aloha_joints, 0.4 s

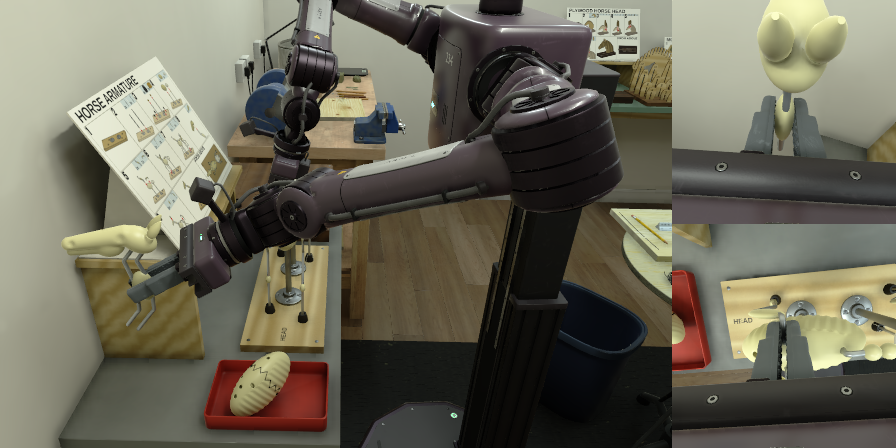R joints 113 10 -115 108 -66 0 11, 451 -3 229, 26 -2 -96, -8 -100 -1, 4. L joints 121 73 -144 117 -7 -46 -67, 612 352 294, 89 17 -41, 19 -98 0, 14. Torso joints 893. Base. Camera 390 921 705, -6 -87 -49, -100 6 2
[2.118, 1.266, -2.521, 2.037, -0.125, -0.796, -1.165, 0.13, 1.978, 0.182, -2.000, 1.891, -1.160, 0.005, 0.192, 0.04, 0.893, 0.000, 0.000, 0.000]

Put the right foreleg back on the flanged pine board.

[2.118, 1.266, -2.522, 2.038, -0.124, -0.797, -1.166, 0.00, 1.978, 0.178, -2.001, 1.888, -1.162, 0.006, 0.192, 0.22, 0.893, 0.000, 0.000, 0.000]
